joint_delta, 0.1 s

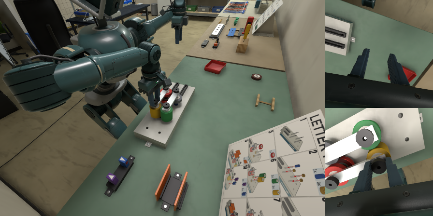R joints 121 41 -107 126 -69 80 90, 337 -130 133, 0 0 -100, -18 -98 0, 27. L joints 116 68 -74 128 -56 113 -107, 284 265 244, 1 0 -100, -9 100 0, 37. Torso joints 286. Base. Camera 587 -521 542, -34 63 -70, 90 44 -5

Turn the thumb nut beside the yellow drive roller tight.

R529490467498516482790494 B500500500
